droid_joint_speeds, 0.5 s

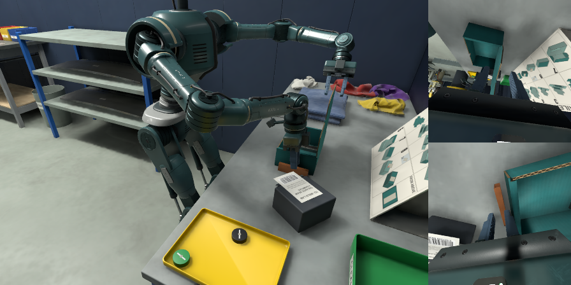R joints 68 29 -83 87 63 -81 61, 519 -124 851, 15 -1 -99, 3 100 -1, 21. L joints 90 42 -94 66 129 -71 -75, 581 185 1011, 3 -64 -77, 100 0 4, 44. Torso joints 418. Base. Camera 594 -869 1341, -39 77 -50, 89 45 0

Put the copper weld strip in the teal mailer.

[-0.05, -0.03, -0.02, -0.06, -0.05, 0.06, -0.01, 0.80, 0.00, 0.00, 0.00, 0.00, 0.00, 0.00, 0.00, 0.60, 0.000, 0.000, 0.000, 0.000]
